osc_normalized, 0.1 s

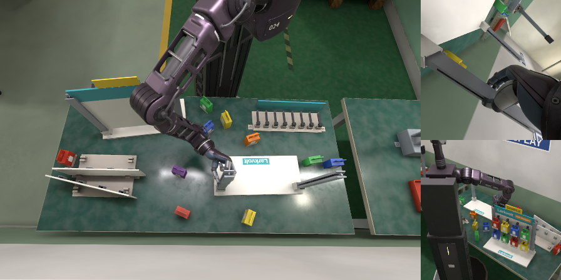R 366 -369 176, 84 -54 -7, 55 84 5, 20, tips 11 23 104, 20 55 106, 4 56 105, -9 34 50, -17 32 46. Base. Camera 418 -503 920, -25 24 -94, 60 80 4

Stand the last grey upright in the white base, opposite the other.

[0.001, -0.002, -0.015, 0.000, 0.000, 0.000, 0.88, 0.000, 0.000, 0.000, 0.000, 0.000, 0.000, 0.000, 0.000, 0.000, 0.000, 0.000, 0.000, 0.000, 0.000, 0.000, 0.000, 0.000, 0.000]
